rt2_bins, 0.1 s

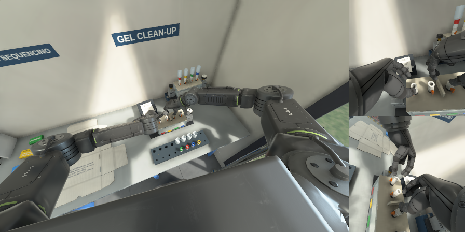R 520 -94 954, 3 9 -100, 48 87 9, 22, tips 12 22 104, 20 57 105, 5 57 105, -8 34 55, -18 33 50. L 510 -12 954, 20 -41 -89, -90 -44 0, 28, tips 13 -19 105, 20 -59 105, 5 -60 105, -8 -33 56, -18 -33 50. Base. Head -14 56. Camera 124 -19 1530, 54 -13 -83, -24 -97 0

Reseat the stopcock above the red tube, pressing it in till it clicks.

0 127 133 126 129 126 134 187 128 128 128 128 128 128 128 128 128 128 128 128 128 128 128 128 128 128 128 128 128 166 128 128 128 128 128 128 128 128 128 128 128 128 128 128 128 128 128 128 128 128
